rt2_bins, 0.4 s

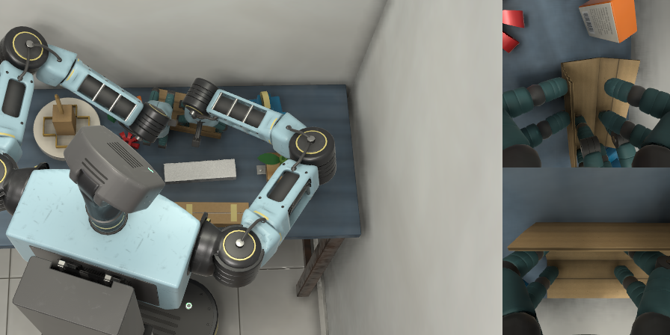R 475 -48 802, 20 3 -98, -13 99 0, 64, tips 18 -40 131, 19 40 131, -19 40 131, -19 -40 131. L 444 50 814, 47 6 -88, 88 11 47, 29, tips 19 23 109, 19 -23 109, -19 -23 108, -19 23 109. Base. Camera -336 -277 2667, 36 4 -93, 29 -96 7

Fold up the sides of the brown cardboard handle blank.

0 128 128 128 128 128 128 110 129 128 128 128 128 128 128 128 128 128 128 128 129 128 128 128 128 128 195 128 128 128 128 128 128 128 129 128 128 128 128 128 128 128
